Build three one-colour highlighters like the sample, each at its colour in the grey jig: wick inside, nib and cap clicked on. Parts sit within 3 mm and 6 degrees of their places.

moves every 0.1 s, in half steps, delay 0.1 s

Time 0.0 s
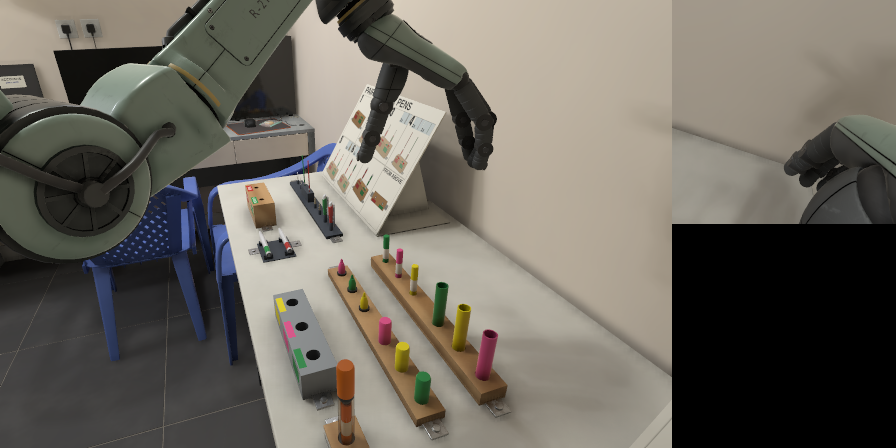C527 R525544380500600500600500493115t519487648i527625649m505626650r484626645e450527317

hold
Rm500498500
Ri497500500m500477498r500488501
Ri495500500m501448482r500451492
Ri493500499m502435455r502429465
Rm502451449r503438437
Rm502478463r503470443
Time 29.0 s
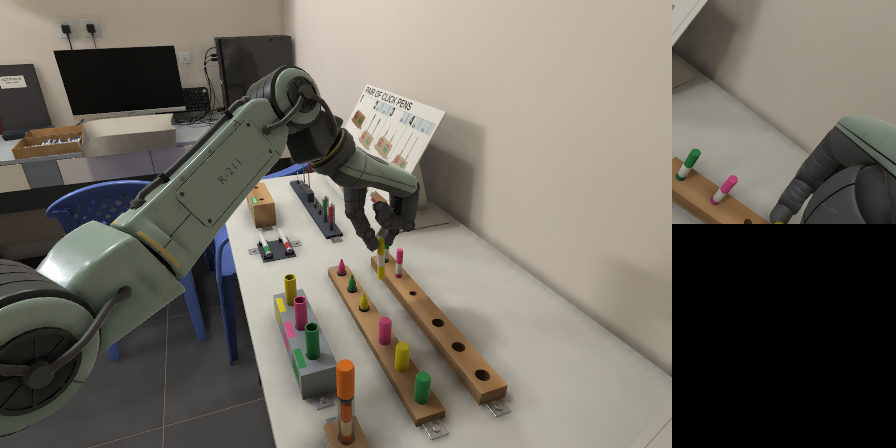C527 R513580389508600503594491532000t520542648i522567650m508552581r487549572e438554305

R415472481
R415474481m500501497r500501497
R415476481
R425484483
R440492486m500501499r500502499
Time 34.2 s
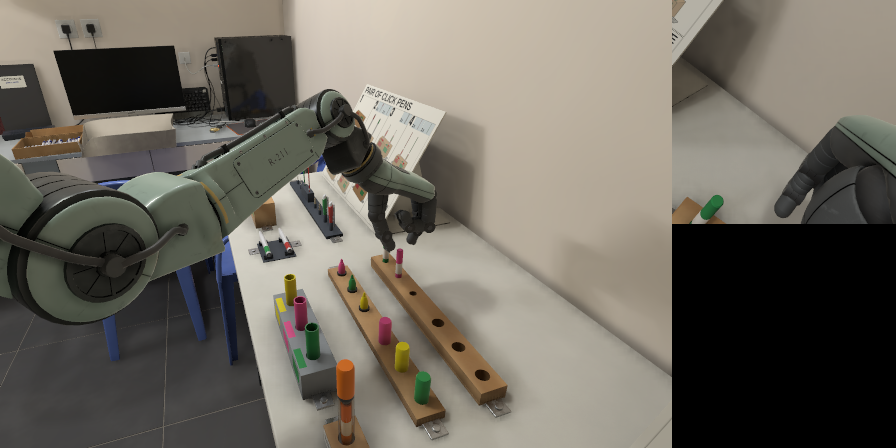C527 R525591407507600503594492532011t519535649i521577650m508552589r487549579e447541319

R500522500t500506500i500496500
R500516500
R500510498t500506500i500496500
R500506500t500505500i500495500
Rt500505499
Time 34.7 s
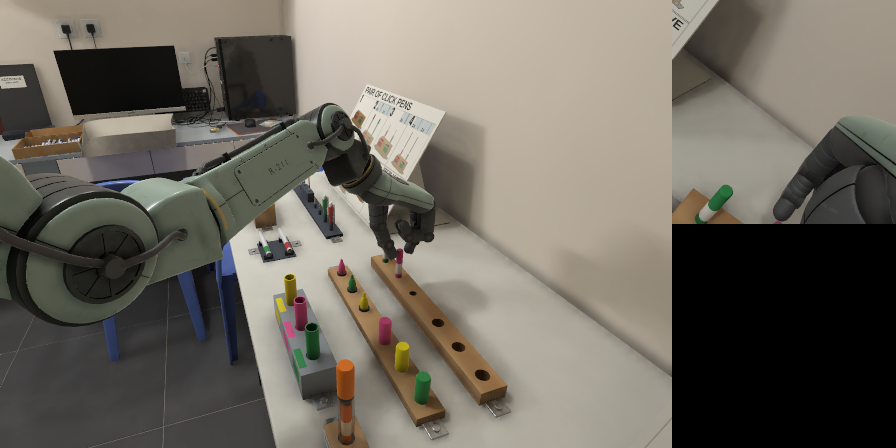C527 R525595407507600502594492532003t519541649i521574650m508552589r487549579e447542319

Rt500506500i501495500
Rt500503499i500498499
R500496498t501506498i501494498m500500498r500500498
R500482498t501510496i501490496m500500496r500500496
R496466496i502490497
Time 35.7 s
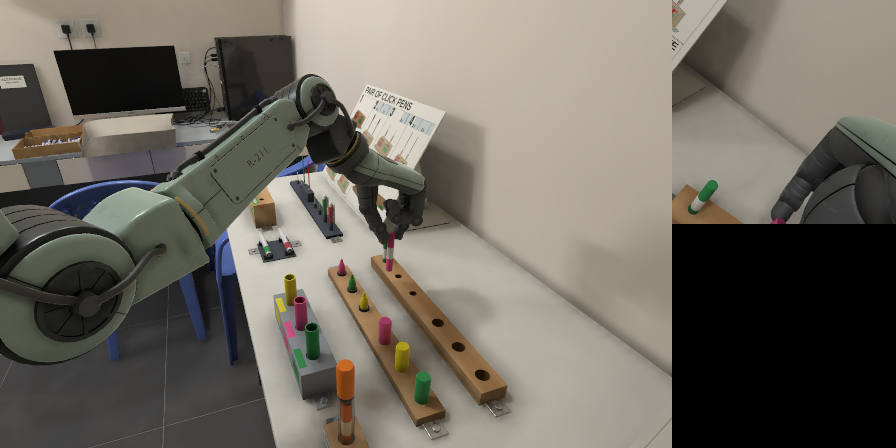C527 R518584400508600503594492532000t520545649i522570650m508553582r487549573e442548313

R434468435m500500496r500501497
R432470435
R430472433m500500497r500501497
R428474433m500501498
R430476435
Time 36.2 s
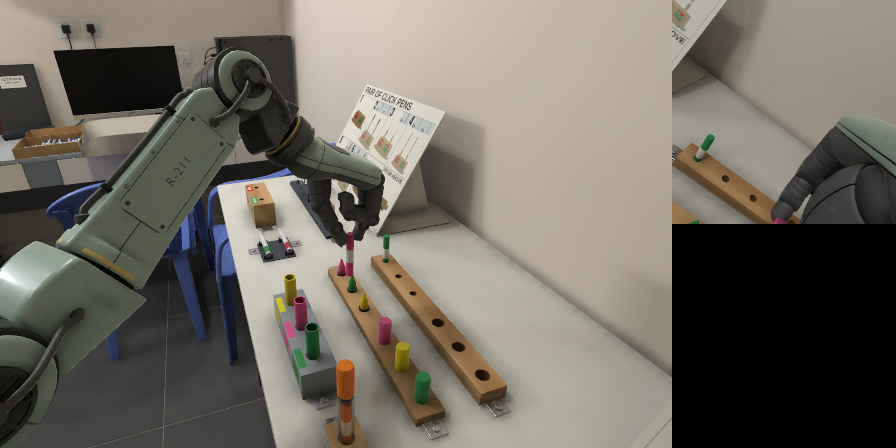C527 R500575383508600504594491532000t520545649i522570650m508553577r487550569e431558299

R440484442m500501499r500501499
R452492452
R467502467
R481508481
R490506492
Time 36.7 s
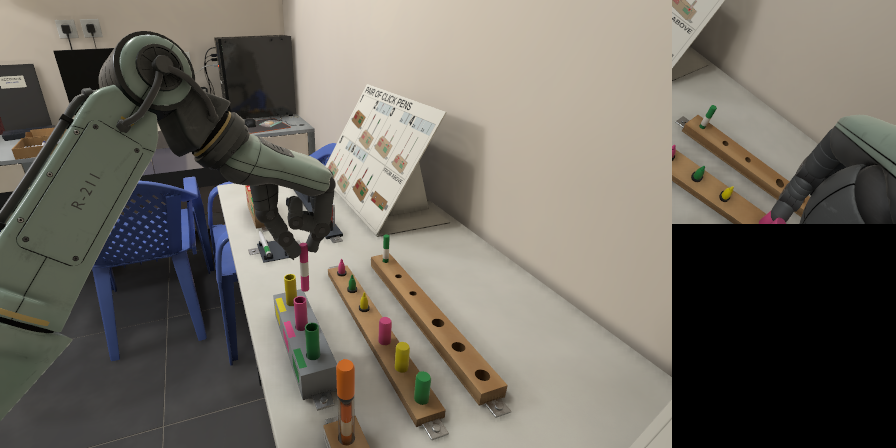C527 R485571368508600503594491532000t520545649i522570650m508554576r487551568e423563288

hold
hold
hold
R500506500
R500510500
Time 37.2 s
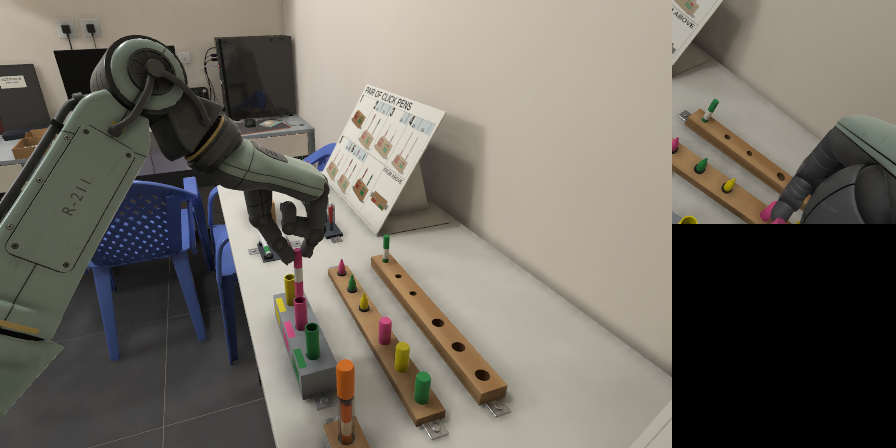C527 R484572367507600503594492532000t520545649i522570650m508554576r487551567e422564287

R498514500
R498516500
R500528500
R500540500
R500550498
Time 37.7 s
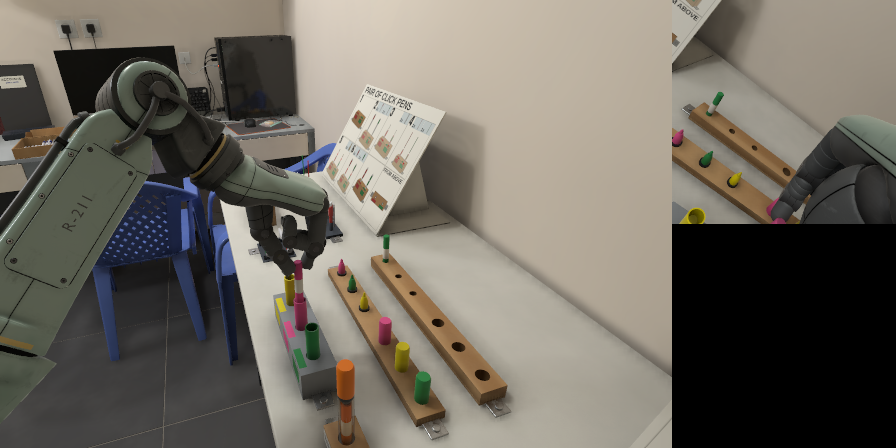C527 R484578367507600502594492532000t520545649i522570650m508554576r487551567e421564285

R498550498
R498540498
R500526500
hold
R500502500t502510497
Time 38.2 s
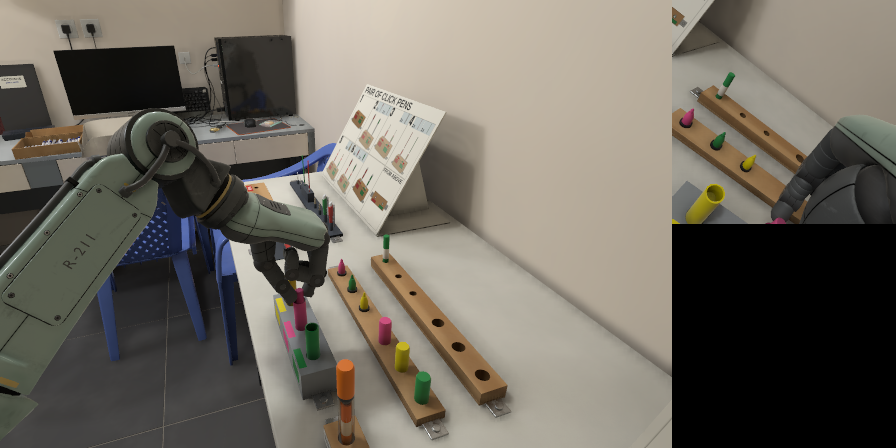C527 R484588367507600502594492532000t520545649i522570650m508554576r487551567e419566280

hold
hold
R500500500t501507498i500493498
R500502500t500503499i500498499
Rt500499500i500501500
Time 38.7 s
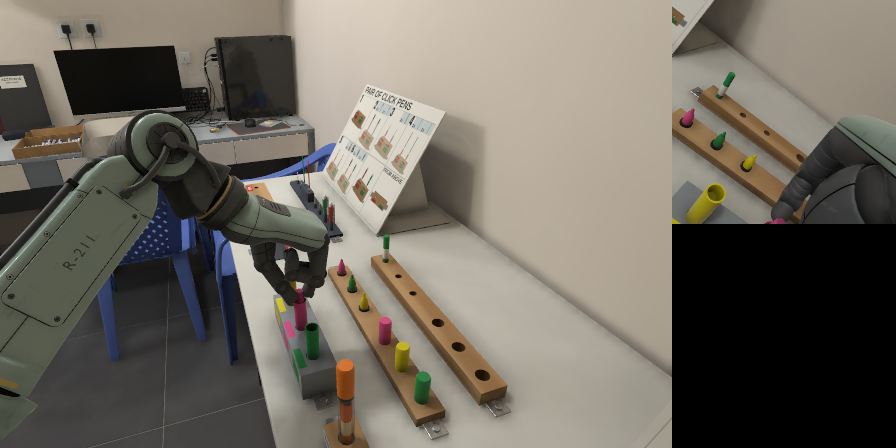C527 R484588367507600503594492532000t520545649i521571650m508554576r487551567e419566280

hold
Rt500499500i500501500
Rt500499500
R500498500t500497500i500503500
R500494500t500492500i499506500m500499503r500499503
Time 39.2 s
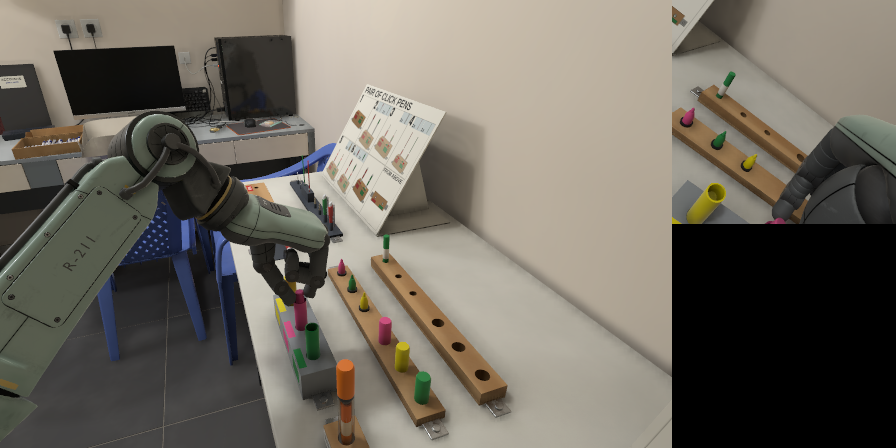C527 R484588367507600503594492532001t520543649i522573650m508554576r487551567e419566280

R502482502t500493500m500497505r500497507
R506470508i499503500m500499509r500497508
R521472531m500500505r500498508
R538484553i500499500m500500503r500500505
R551494572m500500503r500500504
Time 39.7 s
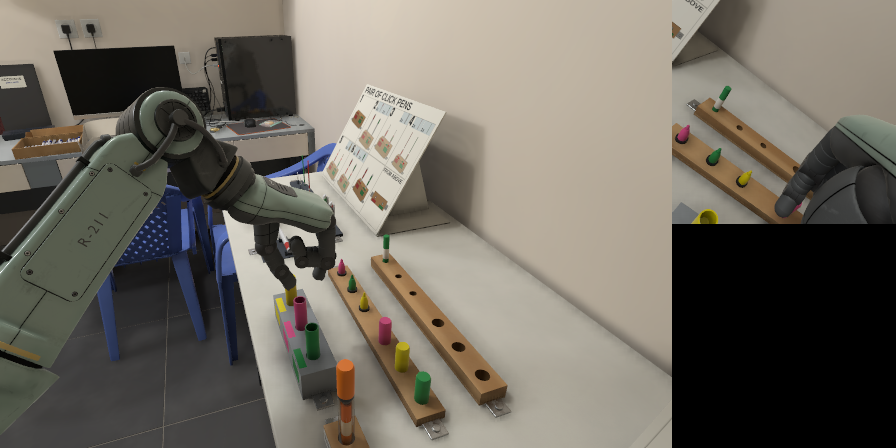C527 R487583372507600503594492532010t520535649i521578650m508552584r487548577e421564284

R559498580
R561502584
R559506584502500498500m499500503
R559508584
R559510582m500500503
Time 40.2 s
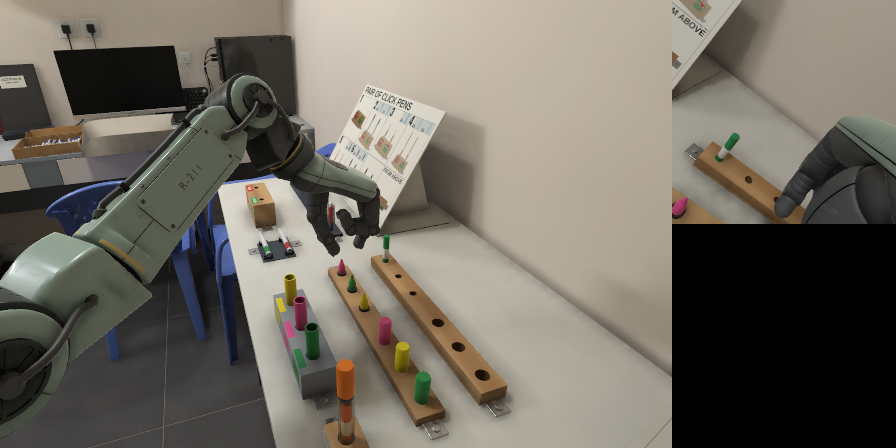C527 R503584394507600502594493532010t520535649i521577650m508552587r487548580e432555304

R555512576
R549514570m500501501
R544514564
R540516558
R532518543
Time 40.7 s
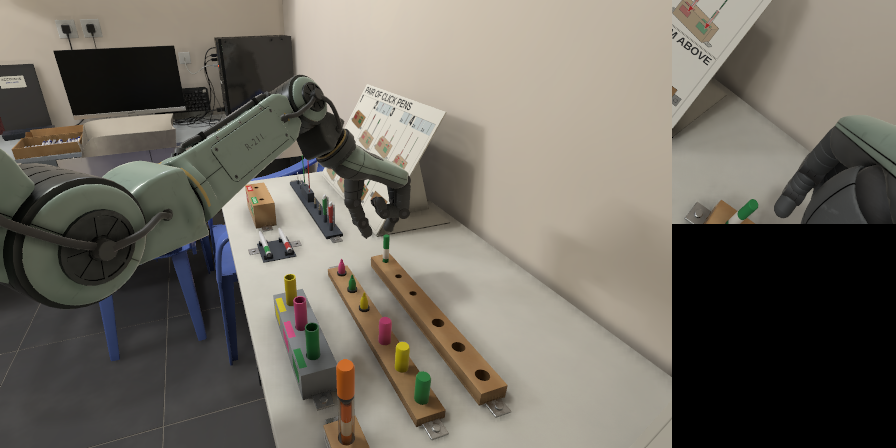C527 R517587414507600502594493532010t520535649i521577650m508552590r487548580e443541322

R521518527
R509512514
R502504504
hold
hold
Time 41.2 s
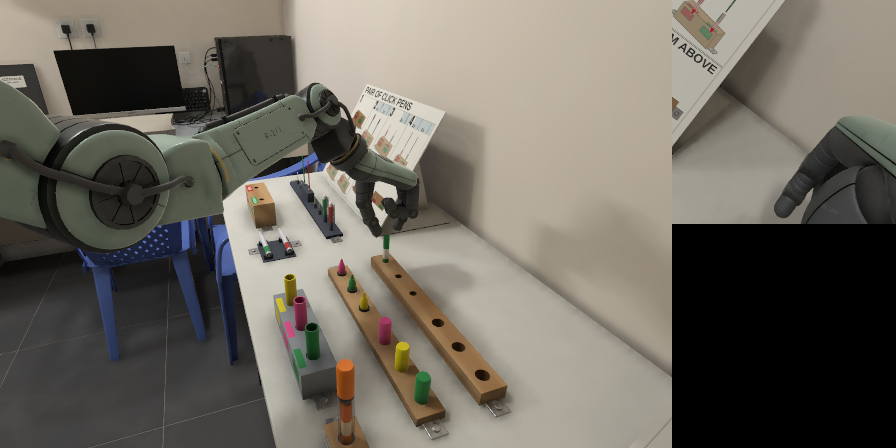C527 R521591420507600503594492532010t520535649i521577650m508553590r487548580e448532329

hold
R500512500
R500520500t500502500i500498500
R500520500t500505500i500495500
R500516500
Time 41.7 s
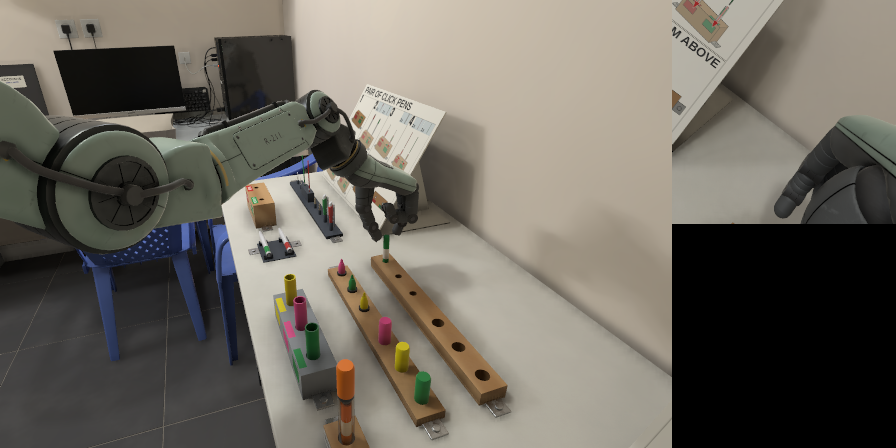C527 R521593420508600503594492532009t520536649i521577650m508553590r487548580e448533329

R500510498t500505500i501495500
R500506500t500505500i501495500
Ri501495500
R500500500t499505500i500495500
Rt500502499i500497499
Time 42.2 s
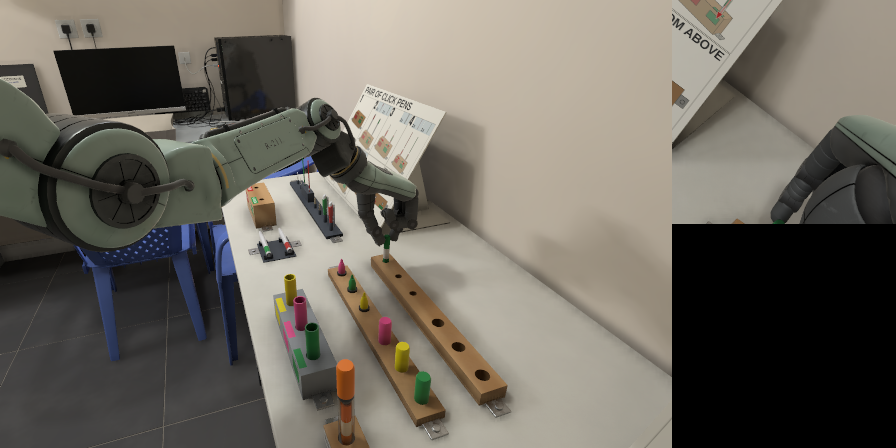C527 R521596420508600503594492532000t520542649i522570651m508553590r487548580e448532329

R500496498t501506497i501494497m500500497r500501498
R500482498t502510496i502490496m500500496r500500496
R498464498t501510497
R491458480m500500496r500500496
R481462461m500500496r500500497
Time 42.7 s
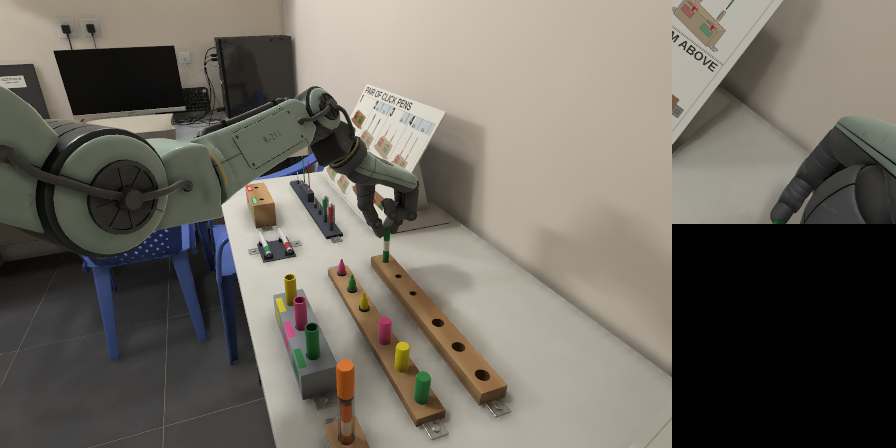C527 R520590419508600503594492532000t520543648i522569650m508553586r487548576e447533328

R474468447r500500497
R470470439m500500496r500501497
R469474433
R465474427m500500496r500501497
R461474418
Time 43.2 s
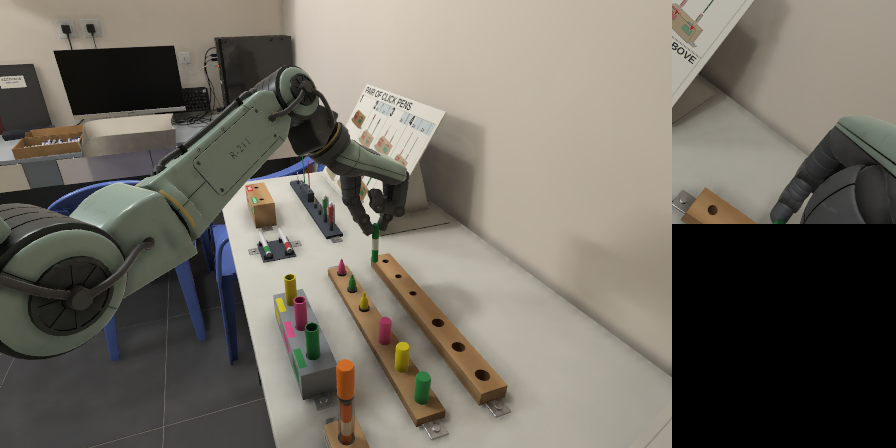C527 R513582403508600504594491532000t520543648i522569650m508553580r487550571e441546316

R457474410m500500497r500501497
R456474406
R456476406m500501498r500501498
R455480408
R456482406
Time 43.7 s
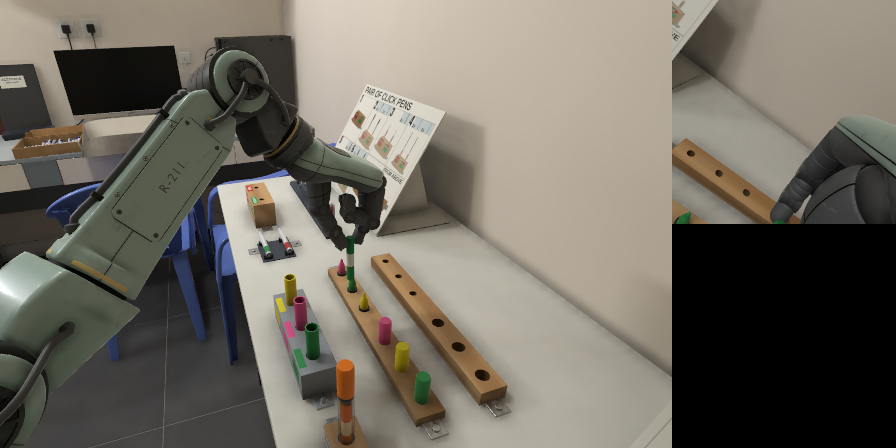C527 R501574378508600504594491532000t520543648i522569650m508554577r487551568e432558298

R456482406
R459488414
R467494429
R476500451
R485506471
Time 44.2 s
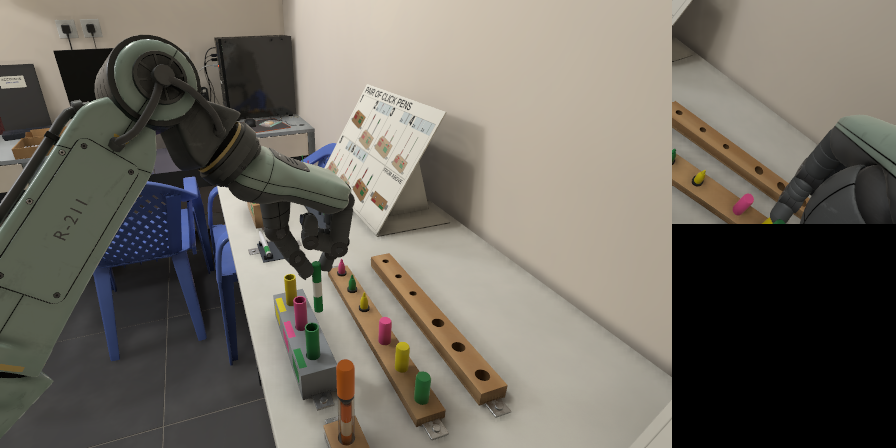C527 R490571356508600504594491532000t520543648i522569650m508554576r487551568e422565281

R493508486
hold
hold
R500504500
R500510500
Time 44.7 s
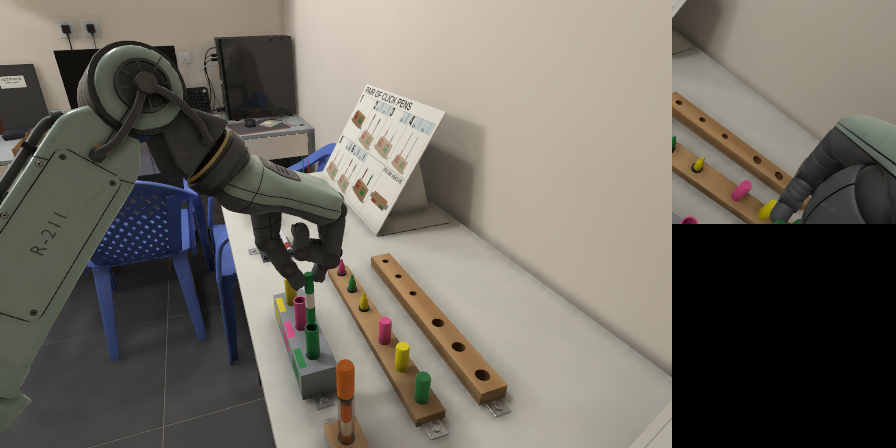C527 R489572353508600503594492532000t520543648i522569650m508554576r487551568e420566277

R500514500
R500516500
R500528498
R500540500
R500550500
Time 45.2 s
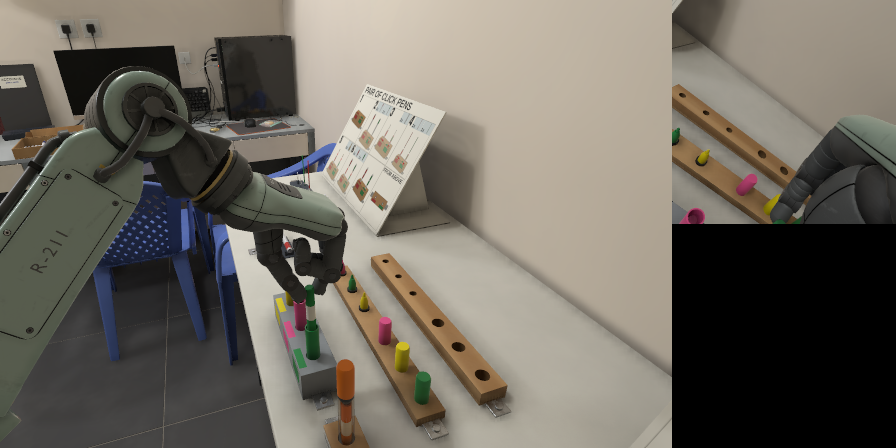C527 R489578353508600503594492532000t520543648i522569650m508554576r487551568e419566275

R500552500
R500538500
R498524500
R500510500
hold
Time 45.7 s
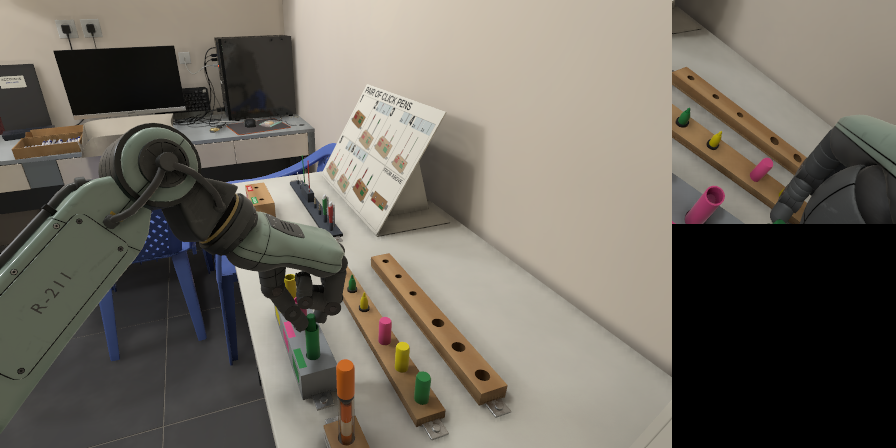C527 R489588353508600503594492532000t520543648i522569650m508554576r487551568e416567271

R500500500
hold
Rt502507498i501494498r500501500
Rt500502499i500498499r500501500
R500502500t500499500i500501500r500499500
Rr500499500
Rt500499500i500501500
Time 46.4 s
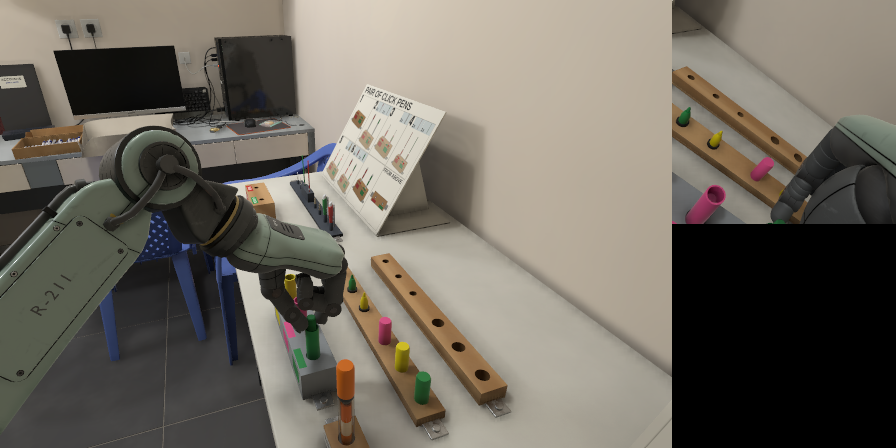C527 R489588353508600503594492532000t520542648i522570650m508554576r487551568e416567270

Rt500499500i500501500
Rt500497500i500503500
R500498500t500493500i499507500m500499503r500499503
R500494500t500492500i499508500m500498505r500499506
R502480502m500499509r500500508
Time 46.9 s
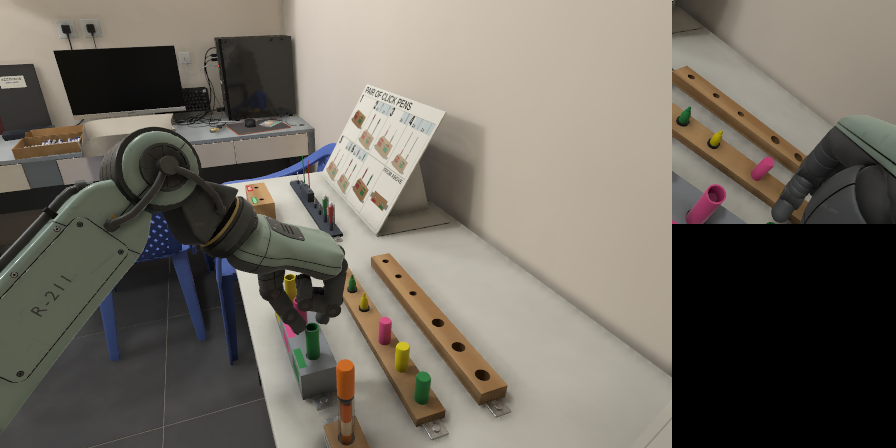C527 R489588353508600503594492532005t520539648i522573650m508554577r487550568e416567270

R506470508i499503500m500501506r500499507
R519480531m500500504r500499506
R532500555m500500503
R543516574m500500503
R549526584r500500501
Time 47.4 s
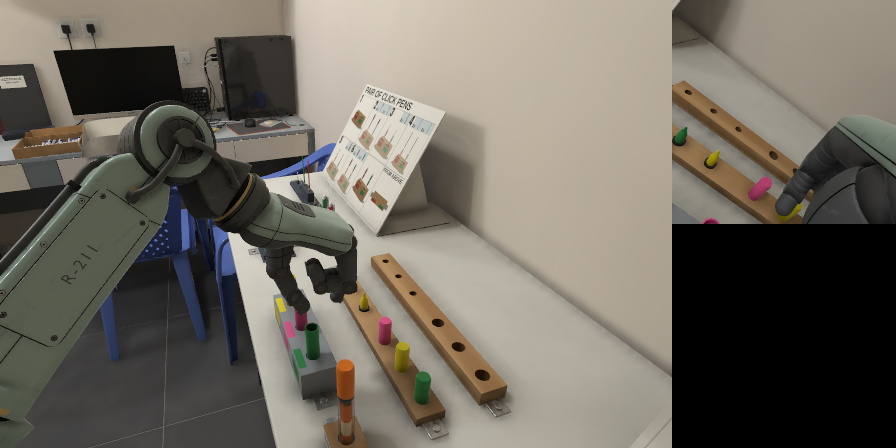C527 R493584360508600503594492532014t520533648i521580650m508552585r487549578e420566278

R551534584500500500500m500500503r500500501
R547538580
R539538568
R530536553
R519530533
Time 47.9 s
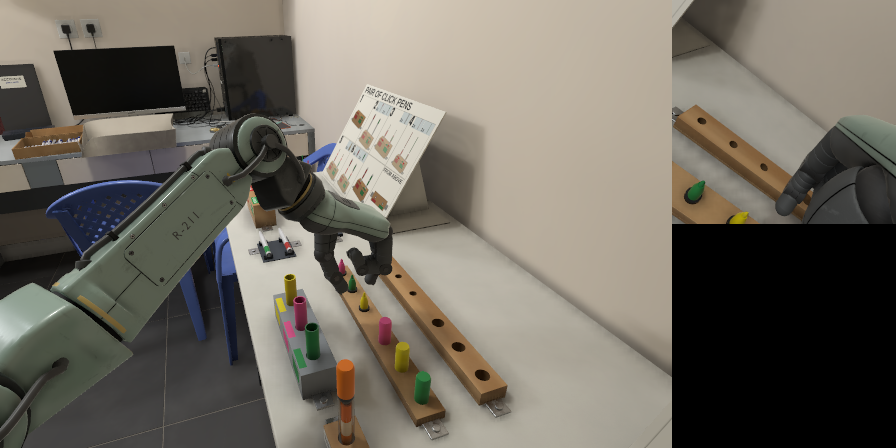C527 R506594381507600501594493532014t520533648i521580650m508552589r487548580e431560295

R509522514
R504510504
R500504500
hold
hold
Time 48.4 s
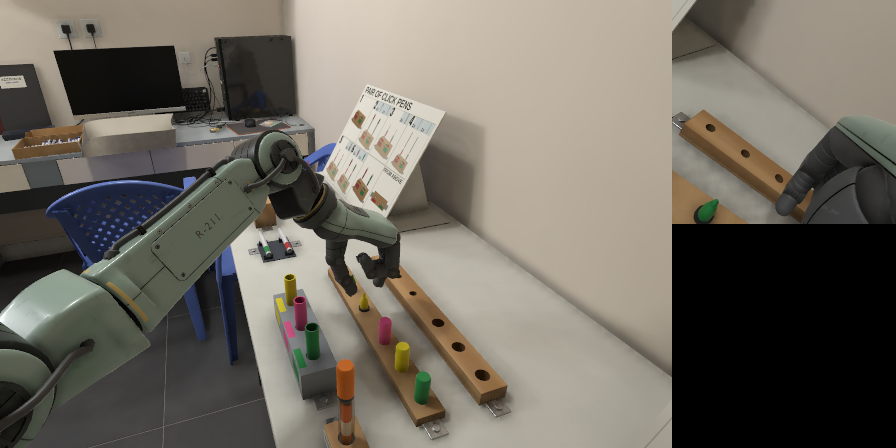C527 R508598386507600502594492532014t520533648i521580650m508552589r487549580e433558299

R500516500
R500534500t500501500i500499500
R500536500t500504500i500495500
R500528500
R498518500t500504500i501495500
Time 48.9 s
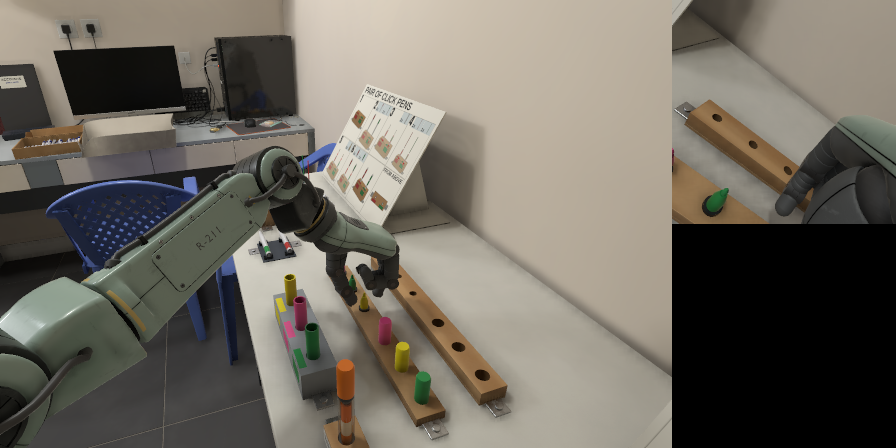C527 R508604386507600502594492532012t520534648i521579650m508552589r487549580e432558298

R498510500t500503500i501495500
Rt500503500i501495500
Rt500503500i500495500
Rt499504500i500495500
R500498500i500495500
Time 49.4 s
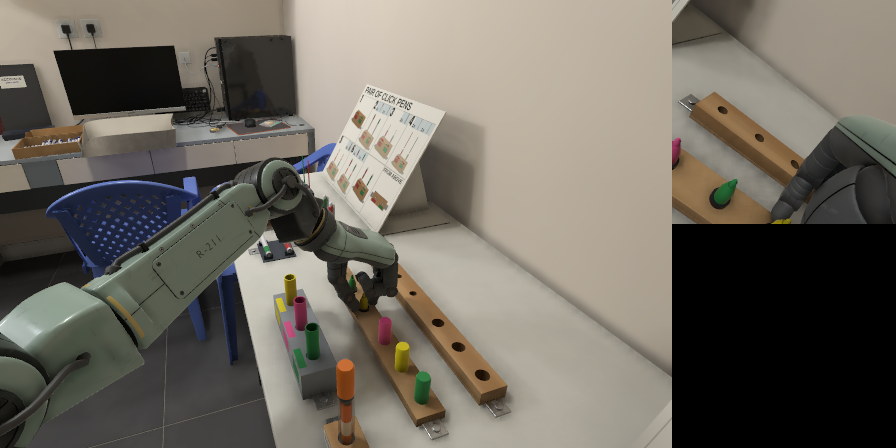C527 R508607386507600502594492532003t520539648i522571650m508552589r487549580e432558298

R500488500t500499500i500499500
R498478500t501506498i501492497m500500499r500500499
R488464498t502514495i503486494m500500496r500500496
R474450495t502520494i503482493
R452440492m500500496r500500496
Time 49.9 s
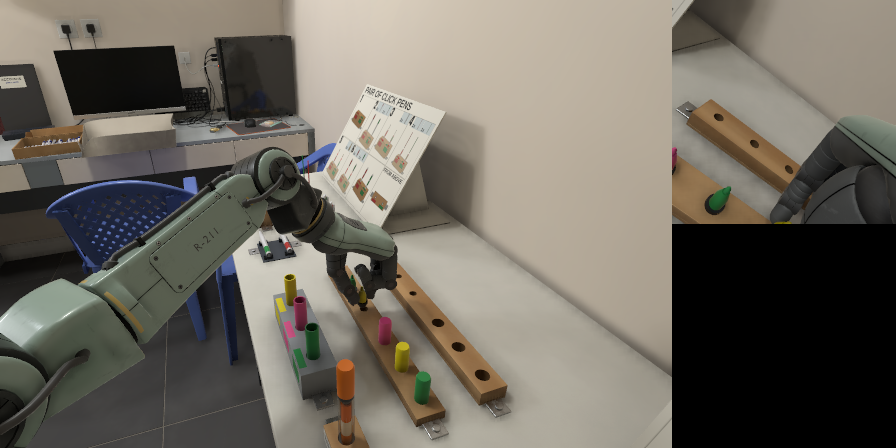C527 R507602386507600503594492532000t520540648i522567650m508552588r487549578e432559297

R434436490m500500496r500500497
R422436487m500500496r500500497
R418442487m500500496r500500497
R424458489t503517494m500500496r500501497
R436476492
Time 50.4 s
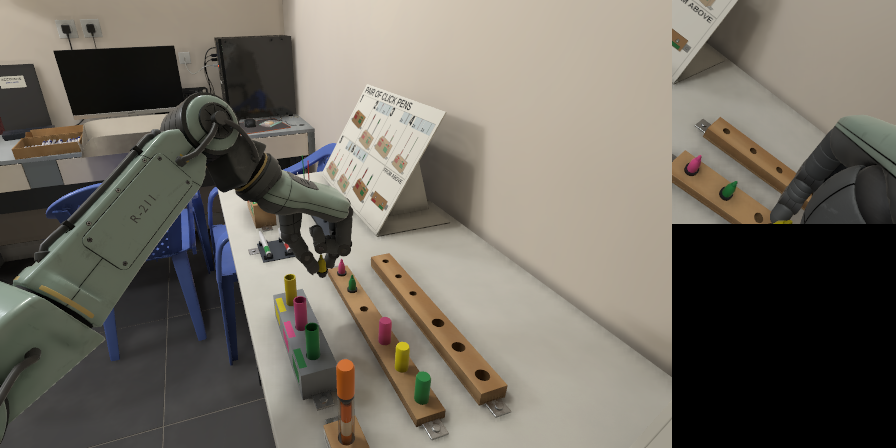C527 R489585383508600503594491532000t519542648i522568650m508553582r487549573e425561294

R458496492m500500497r500501497
R478510495m500501497r500501497
R492510498
hold
Rr500502499
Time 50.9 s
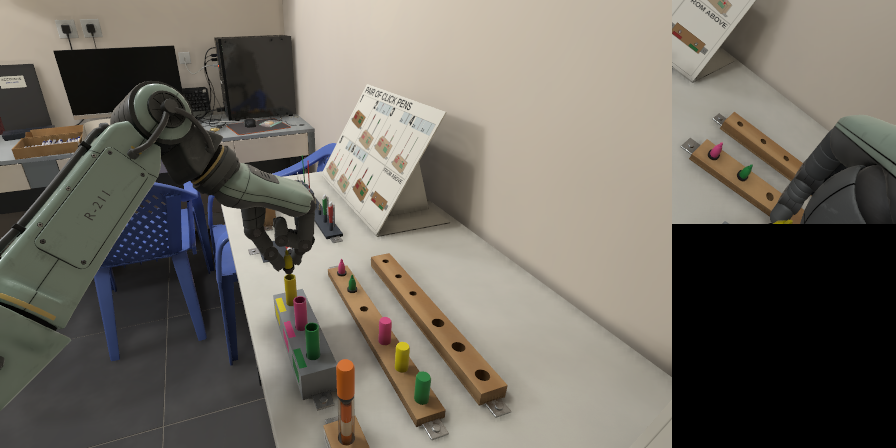C527 R479584382508600503594492532000t520542648i522568650m508554577r487550568e421562292

hold
R500500500
R500506502
R500510502
R500512500
R500512500
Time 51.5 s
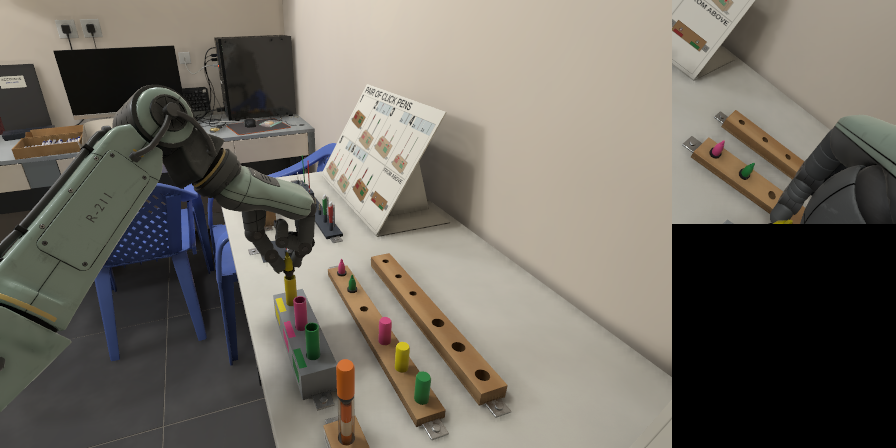C527 R479585382507600502594492532000t520542648i522568650m508554576r487552567e421562292

R500514500
R500514500
R500516500
R500522498
R500528498
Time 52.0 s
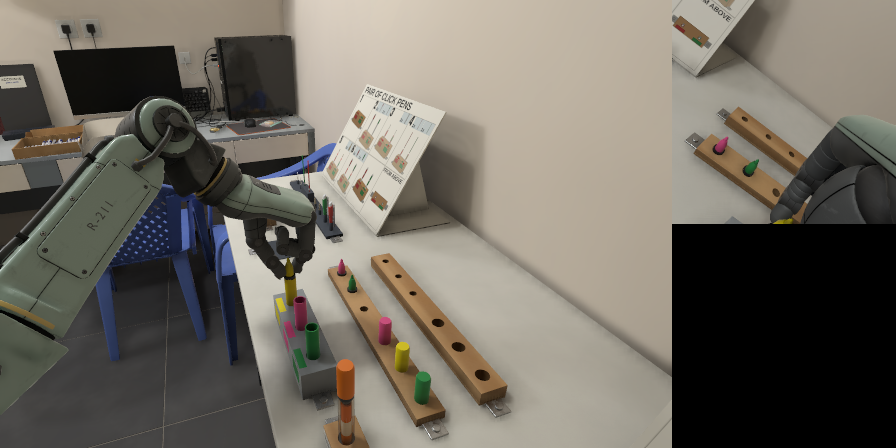C527 R479588382508600503594492532000t519542648i522568650m508554576r487552567e421563291

R502530500
R500528498
R500524496
R500512498
R502500498
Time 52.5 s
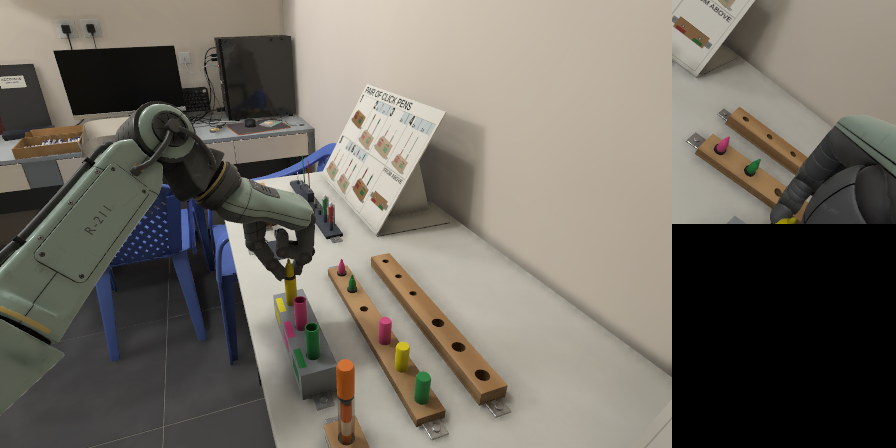C527 R479589382508600504594491532000t519543647i522568650m508554576r487552567e420563290

R502494498
R500490498
Rt501510497i502488496m500500499
Rt501505499i501492498
hold
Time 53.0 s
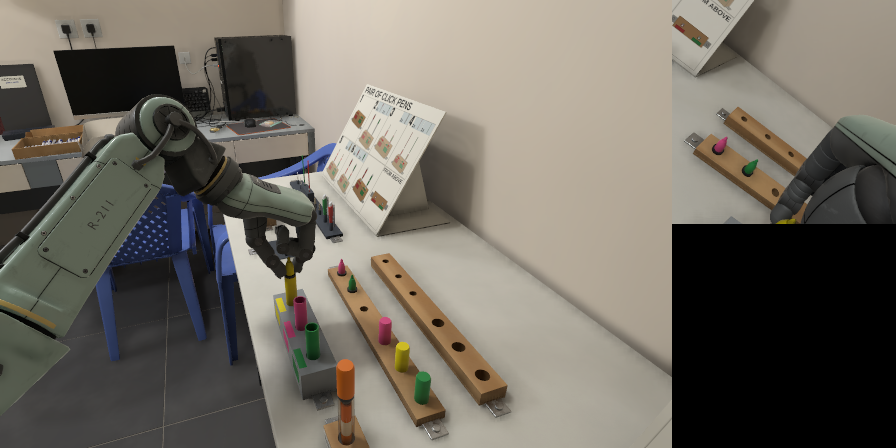C527 R479587382507600503594492532000t519543648i522568650m508554576r487552567e421563291

Rt501506498
Rt501507498i501493497
Rt501506498i501495498
R500502500t500502499i500498499
R500506500t500499500i500500501
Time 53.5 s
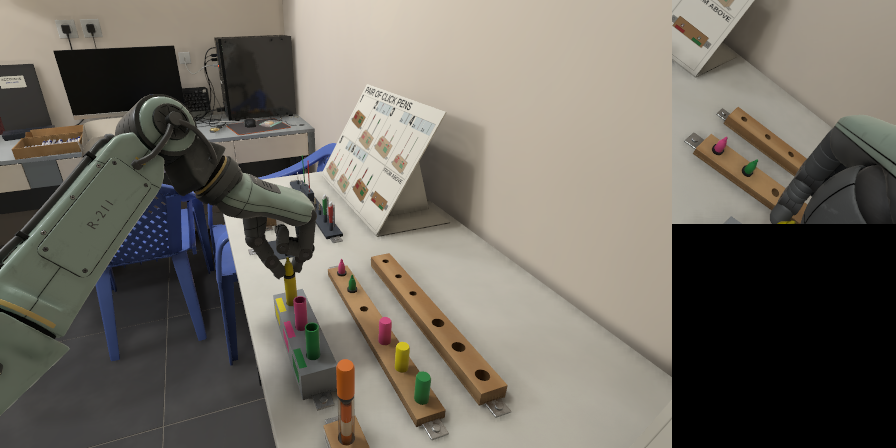C527 R479587382507600502594492532000t519541648i522567650m508554576r487552567e421563291

Ri500501500
Rt500499500
Rt500499500i500501499
Rt500497500i499503500
R500498500t501494500i499508500m500500502r500499503
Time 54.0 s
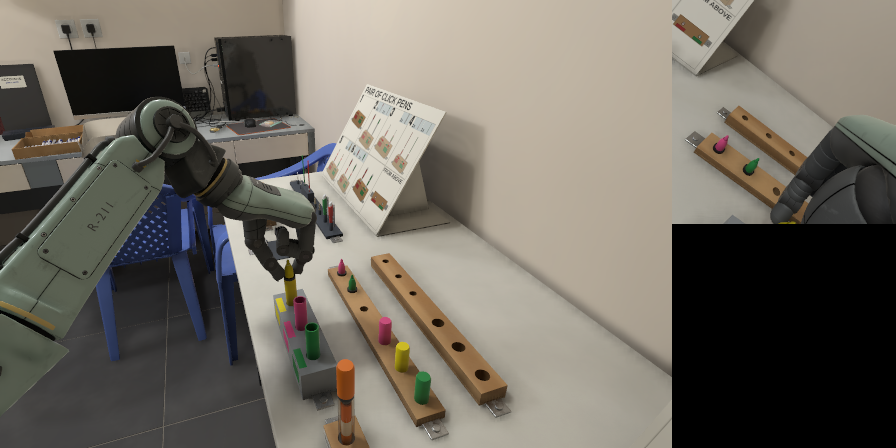C527 R479588382507600502594492532003t519539648i522569650m508554576r487552567e421563291

R500494500t501492500i499510500m500496505r500498506
R500484500t500495501i499508500m500499508r500499506
R502470500m500500505r500499507
R506456502t500501500m500500504r500499506
R514448509t500501500m499502505r500498505
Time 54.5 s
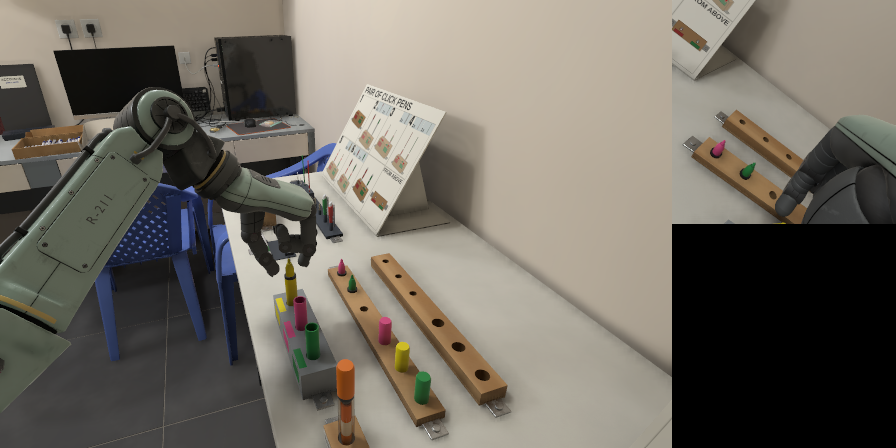C527 R479584382507600503594492532015t519532649i520580650m508552582r487551574e421562292

R535468525
R557498540m500501504
R564526546r500500501
R562544544m500500502
R557556538m500500502
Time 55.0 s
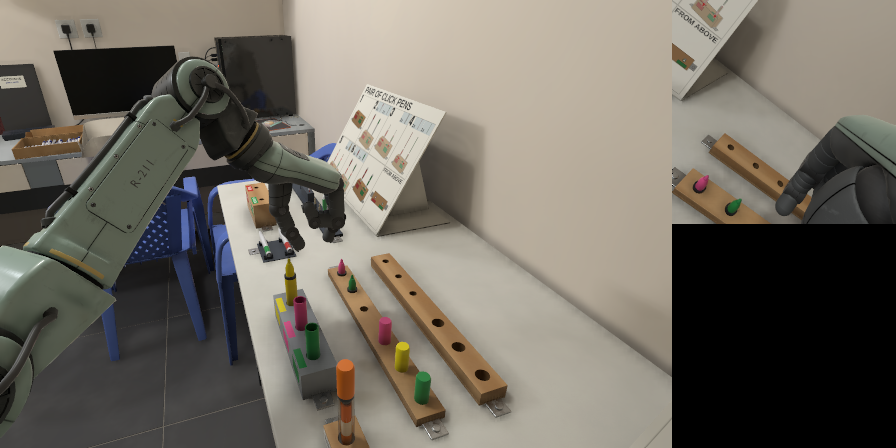C527 R490580390507600502594493532015t519533649i520580650m508553588r487549579e428558302

R551560536
R541558528
R529552519
R516540511
R506526504
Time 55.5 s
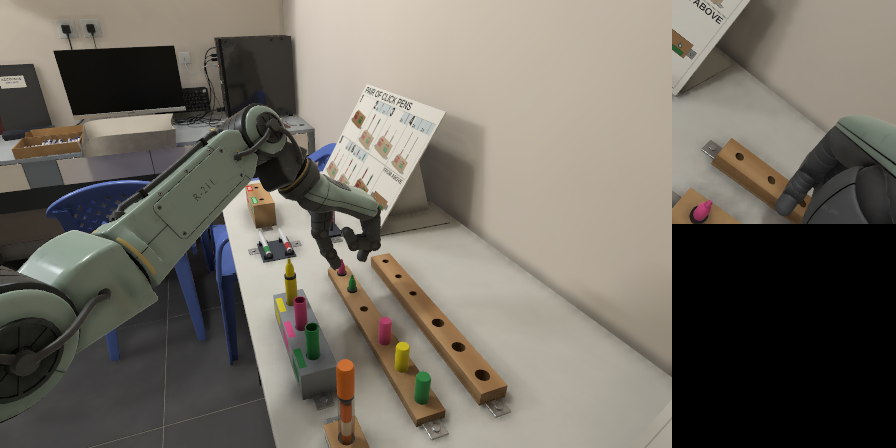C527 R503595399507600502594493532014t519533649i520580650m508553590r487549580e434553308

R500514500
R500506500
hold
hold
R500518500
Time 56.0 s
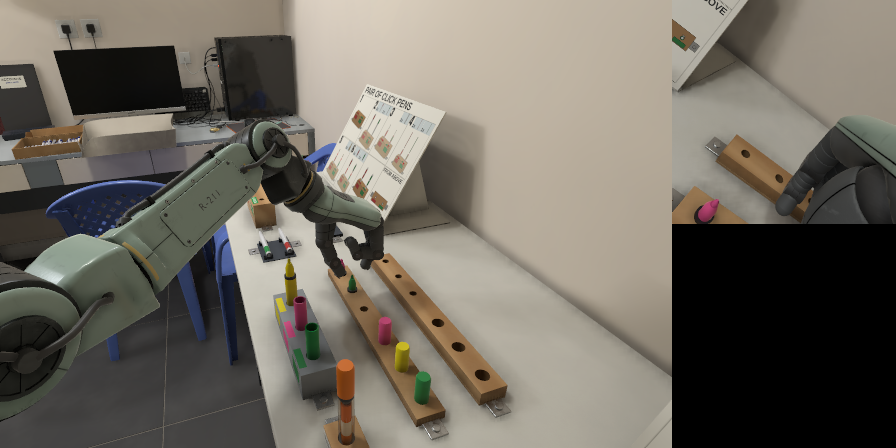C527 R504598399507600502594492532014t519533649i520580650m508553590r487549580e434553308

R500534500t500502500i500498500
R500536500t500506500i500495500
R500528500
R498518498t500505500i501494500
R500508498t500505500i501494500
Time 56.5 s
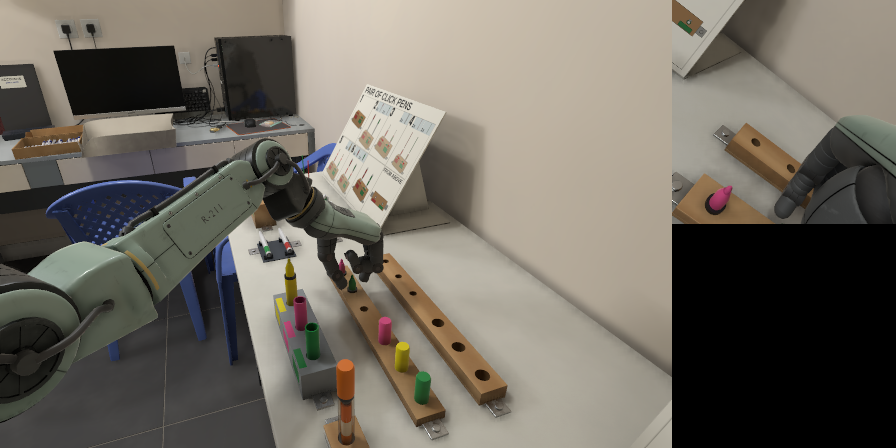C527 R504606399507600502594492532008t519537649i521576650m508553590r487549580e434554307

R500502500t500505500i501495500
Rt500505500i501495500
R500500500t500501500
Rt501507498i501493498m500500499r500500499
R500492500t502514495i502486495m500499496r500500496
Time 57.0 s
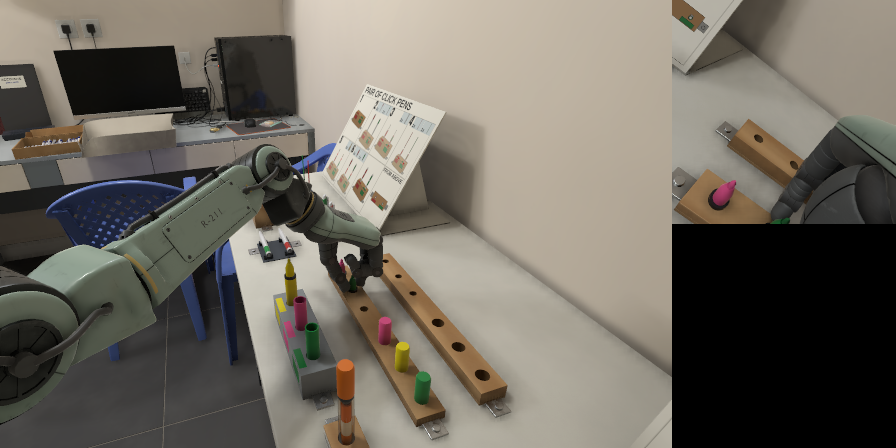C527 R504607399507600502594492532001t519541649i522570651m508553590r487549580e433554307

R500480498t502520493i503481493
R496466490i503482493m500500496r500500496
R493456476i503481493m500500496r500500497
R486452455m500500496r500500497
R478454437m500500496r500500497
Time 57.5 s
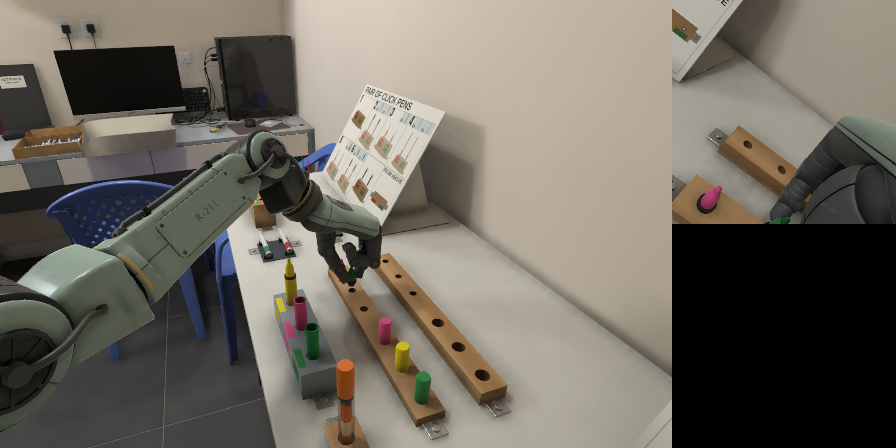C527 R503600397508600503594492532000t520543648i522569650m508553585r487549575e433555305

R475456425m500500496r500501497
R475460421
R475466419m500500496r500501497
R473470417
R473474415m500501497r500501497
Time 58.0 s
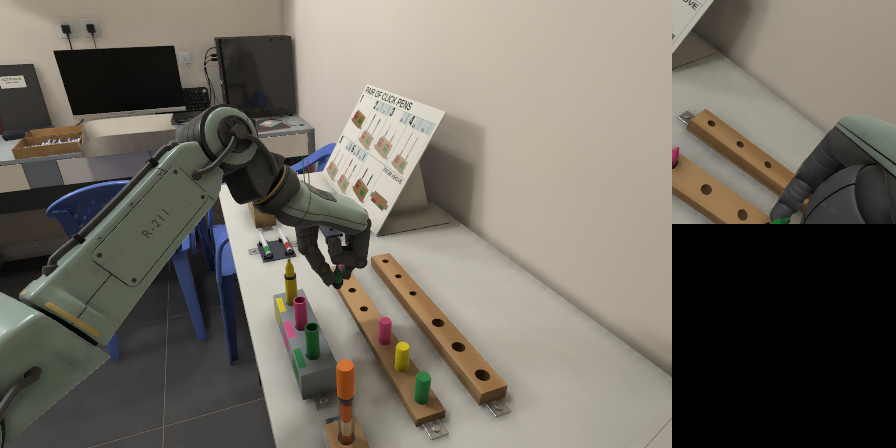C527 R497588377508600503594491532000t520543649i522569650m508552579r487550571e426562290

R473476415
R477484425
R480494441
R487504461
R493508478
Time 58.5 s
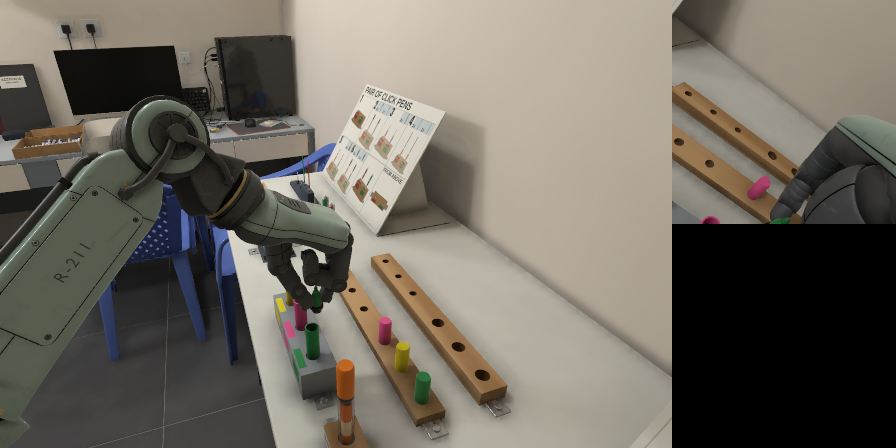C527 R490583356508600503594492532000t520543649i522569650m508553576r487551568e418566275

hold
R498502498
hold
hold
R500504498
R500510498
